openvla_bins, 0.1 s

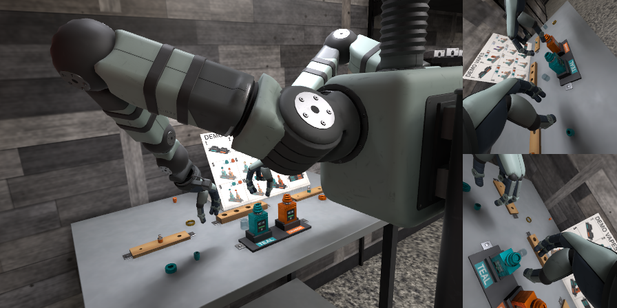R 82 106 844, 5 97 24, -76 -11 63, 36, tips 13 15 105, 20 63 105, 5 63 106, -8 34 55. L -59 158 763, 7 97 23, -48 24 -85, 36, tips 12 -15 104, 20 -64 106, 5 -64 105, -8 -34 55. Base. Camera 451, -7 -97 -24

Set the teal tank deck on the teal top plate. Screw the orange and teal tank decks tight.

131 126 133 127 102 122 113 128 128 128 128 128 128 128 128 128 128 128 128 139 124 133 128 104 122 112 128 128 128 128 128 128 128 128 128 128 128 128 128 128 128
